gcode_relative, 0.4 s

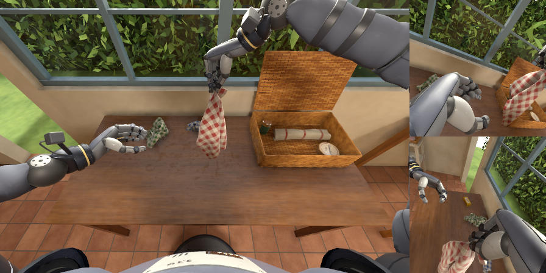R 517 -25 533, -21 14 -97, 53 85 0, 0, tips 16 38 125, 25 47 125, 4 47 124, -12 48 122, -27 49 109. L 416 196 412, 16 -89 -43, -99 -17 -1, 45, tips 15 -17 124, 21 -76 125, 4 -77 125, -12 -78 122, -28 -79 110. Base. Head 0 52. Camera 125 0 803, 62 0 -79, 0 -100 0

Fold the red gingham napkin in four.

T1 G91 G1 X12.0 Y10.0 Z-0.6 A0.0 B0.0 C11.4 S0.0
T2 G91 G1 X0.0 Y0.0 Z0.0 A0.0 B0.0 C0.0 S44.8
